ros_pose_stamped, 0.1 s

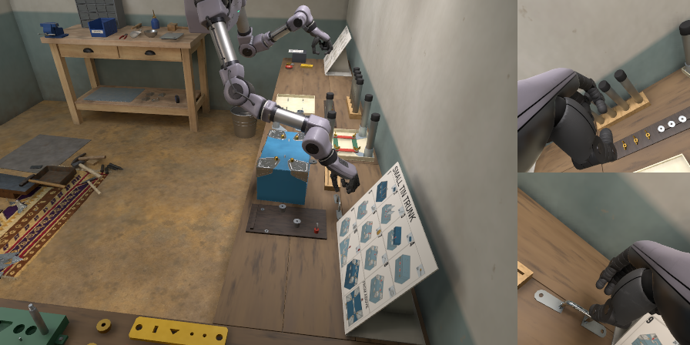R 547 -498 889, 5 0 -100, 100 6 5, 23, tips 15 28 125, 22 66 125, 5 66 126, -11 40 66, -27 38 59. L 462 358 1123, 5 1 -100, -99 -9 -5, 11, tips 16 -28 108, 22 -65 110, 5 -43 74, -11 -40 66, -27 -38 59. Base. Camera 386 -1548 1623, -11 83 -55, 99 13 0
right_pose: {position: {x: 0.5468, y: -0.4984, z: 0.8887}, orientation: {x: 0.687, y: 0.726, z: 0.019, w: 0.018}}
right_gripper: {position: 0.0232}
right_thumb: {thumb_x: 0.0155, thumb_y: 0.0277, thumb_z: 0.1249}
right_index: {index_x: 0.0222, index_y: 0.0659, index_z: 0.1249}
right_middle: {middle_x: 0.0050, middle_y: 0.0659, middle_z: 0.1256}
right_ring: {ring_x: -0.0113, ring_y: 0.0401, ring_z: 0.0659}
right_little: {little_x: -0.0271, little_y: 0.0380, little_z: 0.0590}
left_pose: {position: {x: 0.4621, y: 0.3584, z: 1.1229}, orientation: {x: -0.739, y: 0.673, z: -0.016, w: 0.019}}
left_gripper: {position: 0.0113}
left_thumb: {thumb_x: 0.0158, thumb_y: -0.0278, thumb_z: 0.1084}
left_index: {index_x: 0.0225, index_y: -0.0648, index_z: 0.1099}
left_middle: {middle_x: 0.0050, middle_y: -0.0434, middle_z: 0.0741}
left_ring: {ring_x: -0.0113, ring_y: -0.0400, ring_z: 0.0661}
left_little: {little_x: -0.0271, little_y: -0.0376, little_z: 0.0593}
base: {forward: 0.0000, left: 0.0000, turn_left: 0.000}

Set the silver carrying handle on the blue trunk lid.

right_pose: {position: {x: 0.5469, y: -0.4978, z: 0.8758}, orientation: {x: 0.687, y: 0.726, z: 0.019, w: 0.019}}
right_gripper: {position: 0.0231}
right_thumb: {thumb_x: 0.0154, thumb_y: 0.0278, thumb_z: 0.1249}
right_index: {index_x: 0.0221, index_y: 0.0659, index_z: 0.1247}
right_middle: {middle_x: 0.0050, middle_y: 0.0658, middle_z: 0.1256}
right_ring: {ring_x: -0.0114, ring_y: 0.0401, ring_z: 0.0658}
right_little: {little_x: -0.0272, little_y: 0.0380, little_z: 0.0587}
left_pose: {position: {x: 0.4621, y: 0.3583, z: 1.1229}, orientation: {x: -0.739, y: 0.673, z: -0.016, w: 0.019}}
left_gripper: {position: 0.0114}
left_thumb: {thumb_x: 0.0159, thumb_y: -0.0278, thumb_z: 0.1084}
left_index: {index_x: 0.0222, index_y: -0.0655, index_z: 0.1102}
left_middle: {middle_x: 0.0050, middle_y: -0.0435, middle_z: 0.0736}
left_ring: {ring_x: -0.0115, ring_y: -0.0400, ring_z: 0.0662}
left_little: {little_x: -0.0273, little_y: -0.0376, little_z: 0.0593}
